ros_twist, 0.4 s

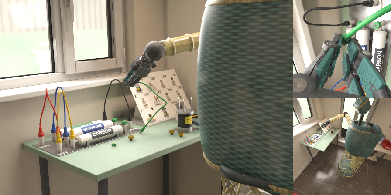R 732 -422 1056, 72 -21 -66, -50 50 -70, 13. Base. Camera -200 1024 1316, 49 -85 -19, -87 -50 -2

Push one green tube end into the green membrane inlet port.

twist: {linear: {x: 0.046, y: 0.027, z: 0.143}, angular: {x: -1.10, y: 0.41, z: 0.95}}
gripper: {position: 0.000}
cmd_vel: {linear: {x: 0.000, y: 0.000}, angular: {z: 0.000}}
